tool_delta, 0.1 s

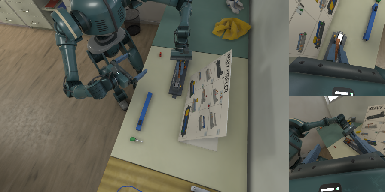R -104 548 463, 65 20 73, 72 16 -68, 110. L 116 738 540, -8 81 -59, -99 0 14, 11. Base. Camera 851, -10 88 47, 99 11 0

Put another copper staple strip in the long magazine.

R500500500 L460496491491500513496 B500500500
